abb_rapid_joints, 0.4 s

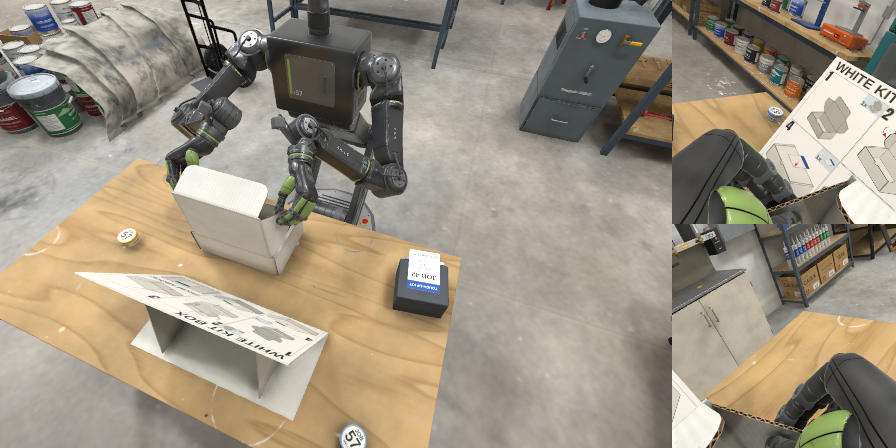R joints 59 26 -52 114 5 -104 130, 587 -127 194, 74 35 -57, 43 -90 -1, 0, tips 15 40 124, 18 52 124, 6 52 125, -12 53 121, -28 50 109. L joints 51 21 -42 116 -4 -104 120, 583 138 200, 76 -33 -56, -41 -91 -1, 0, tips 15 -40 124, 19 -52 125, 4 -52 125, -12 -52 121, -27 -50 109. Torso joints 337. Base. Camera 974 425 767, -58 -22 -78, -37 93 1
T_ROB_R: MoveAbsJ [58.9,26.2,-52.3,113.9,4.8,-103.5,130.3], vmax, fine, tool0;
T_ROB_R: g_MoveTo 0.0;
T_ROB_R: Set_thumb [15.5,39.6,123.7];
T_ROB_R: Set_index [17.9,51.7,124.2];
T_ROB_R: Set_middle [5.9,51.9,125.2];
T_ROB_R: Set_ring [-12.1,52.8,121.2];
T_ROB_R: Set_little [-27.6,49.6,108.9];
T_ROB_L: MoveAbsJ [51.3,21.2,-42.2,115.6,-4.2,-104.5,119.9], vmax, fine, tool0;
T_ROB_L: g_MoveTo 0.0;
T_ROB_L: Set_thumb [15.0,-40.2,123.7];
T_ROB_L: Set_index [19.2,-52.5,124.6];
T_ROB_L: Set_middle [4.0,-52.2,125.0];
T_ROB_L: Set_ring [-12.2,-52.2,120.7];
T_ROB_L: Set_little [-27.1,-49.7,109.4];
Set_torso [336.5];
Set_base [0.0,0.0,0.0];

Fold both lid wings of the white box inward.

T_ROB_R: MoveAbsJ [58.2,28.2,-51.2,116.2,8.4,-99.0,127.5], vmax, fine, tool0;
T_ROB_R: g_MoveTo 2.5;
T_ROB_R: Set_thumb [15.7,36.1,123.9];
T_ROB_R: Set_index [21.2,55.3,124.8];
T_ROB_R: Set_middle [6.0,55.2,125.5];
T_ROB_R: Set_ring [-12.1,56.9,120.5];
T_ROB_R: Set_little [-27.6,53.6,108.9];
T_ROB_L: MoveAbsJ [51.0,22.9,-41.6,118.1,0.4,-102.5,117.8], vmax, fine, tool0;
T_ROB_L: g_MoveTo 2.5;
T_ROB_L: Set_thumb [15.4,-36.5,124.0];
T_ROB_L: Set_index [19.5,-56.0,125.0];
T_ROB_L: Set_middle [3.4,-55.3,125.1];
T_ROB_L: Set_ring [-12.2,-56.0,120.5];
T_ROB_L: Set_little [-27.1,-53.7,109.4];
Set_base [0.2,0.1,0.0];
